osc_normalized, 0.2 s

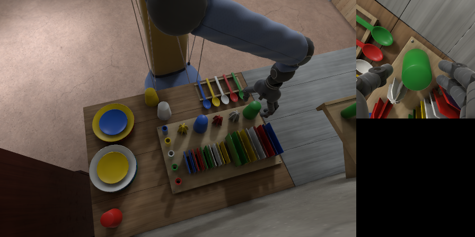R 704 178 95, 0 1 -100, 88 48 1, 82, tips 0 -53 176, 15 51 178, -15 51 178. Base. Camera 983 -315 927, -37 14 -92, 33 94 1

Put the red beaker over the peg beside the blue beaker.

[0.002, 0.001, 0.021, 0.000, 0.000, 0.000, -0.09, 0.000, 0.000, 0.000, 0.000, 0.000, 0.000, 0.000, 0.000, 0.000, 0.000, 0.000, 0.000]
